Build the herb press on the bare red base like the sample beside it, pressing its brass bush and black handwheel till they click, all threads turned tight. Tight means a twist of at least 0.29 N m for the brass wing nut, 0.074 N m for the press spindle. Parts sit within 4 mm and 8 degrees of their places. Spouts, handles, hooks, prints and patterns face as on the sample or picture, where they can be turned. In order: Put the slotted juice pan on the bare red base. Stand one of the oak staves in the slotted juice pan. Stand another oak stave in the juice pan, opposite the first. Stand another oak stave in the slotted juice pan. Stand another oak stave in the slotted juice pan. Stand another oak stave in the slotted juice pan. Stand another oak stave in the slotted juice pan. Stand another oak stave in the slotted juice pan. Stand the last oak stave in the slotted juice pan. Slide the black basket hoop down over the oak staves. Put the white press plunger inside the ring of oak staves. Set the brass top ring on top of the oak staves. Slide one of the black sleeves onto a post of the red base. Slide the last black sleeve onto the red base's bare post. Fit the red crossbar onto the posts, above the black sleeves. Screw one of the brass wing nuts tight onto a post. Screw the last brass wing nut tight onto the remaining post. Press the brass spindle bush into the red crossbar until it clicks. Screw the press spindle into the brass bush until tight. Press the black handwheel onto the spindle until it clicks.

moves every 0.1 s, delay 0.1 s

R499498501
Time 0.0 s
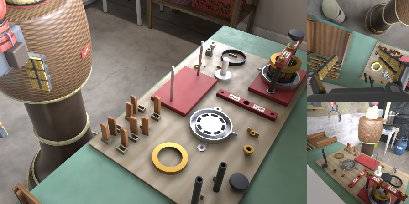C543 R431608354500600500526500597132e412462423

R503499503500502500500
R509500505500506500460
R520503509500512500460
R531506513500519500460
R541509516500525500460
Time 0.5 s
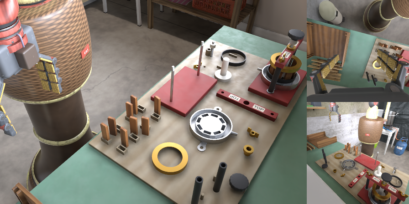C543 R437610356500600500538500592123e414462423

R547510518500529500460
R549510520500530500460
R549510520499530499460
R549510520499530499460
R549510520500531499460
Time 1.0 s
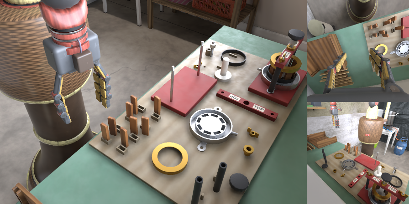C543 R463616365499600499580501560077e427466424

R549510519500531499460
R550510519500531499460
R550510519500530499460
R550510520500530499500
R549510520500531498500
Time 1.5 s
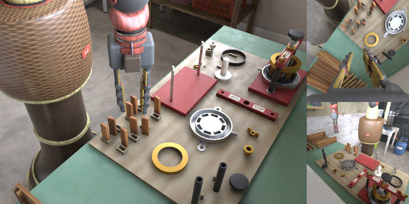C543 R489622375498600500600502509032e443472425

R549510519500531498500
R549510519500531499500
R550510519500531499500
R550511519500531499500
R550510519500531499500
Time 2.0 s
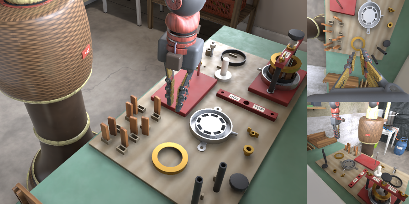C543 R516628385499600500589501454015e458481428

R550510519499531499500
R550510519499531498500
R547510519500529498500
R543508517500527499500
R533506513500521499500
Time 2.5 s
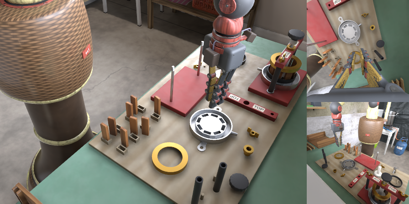C543 R542635394500600500552500415015e474492432

R522503509500515499500
R510501505500508499500
R503499502
hold
R499498500500500499500
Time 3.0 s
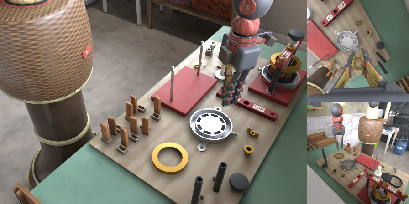C543 R551637397500600500535500406015e480498434

hold
hold
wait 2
R498497501
hold
R498497501
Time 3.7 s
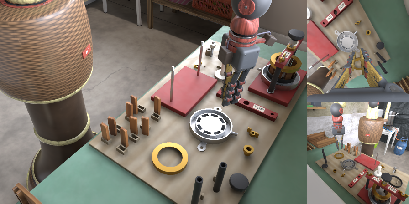C543 R551636397500600500535500406015e480498434

hold
hold
hold
R499503501e505510499
R499509501e505516499
R499517501e505523498
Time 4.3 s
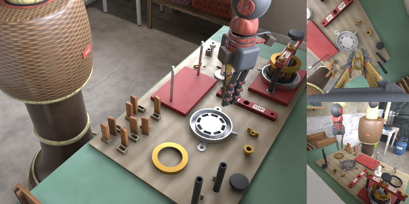C543 R551637397500600500535500406015e480498434

R499521500e505526498
R499518500e504524499
R499515500e504523499
R499514501e504522499
R498514501e504522499
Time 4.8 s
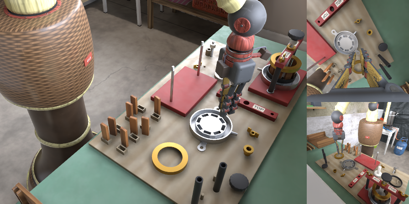C543 R551648397500600500535500406015e480508434

R499514501e504522499
R499514501e504522499
R499513501e503521500
R499514500e503523500
R499517500e503525500
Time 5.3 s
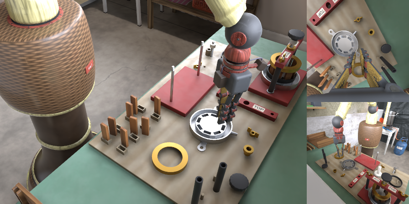C543 R551656397500600500535500406015e480516434

R499519501e505526499
R499516501e504523499
R499514501e503522500
R499515500e503524500
R499515500e503524500
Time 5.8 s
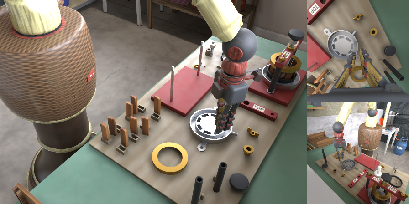C543 R551666397500600500535500406015e480526434

R499509500e502519500
Re502511500
R499498501
hold
hold
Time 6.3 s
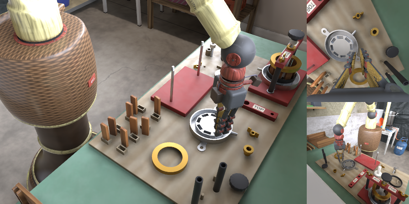C543 R551669397501600500535500406015e479531434

hold
R501503501
R503508501
R506514502
R508516502
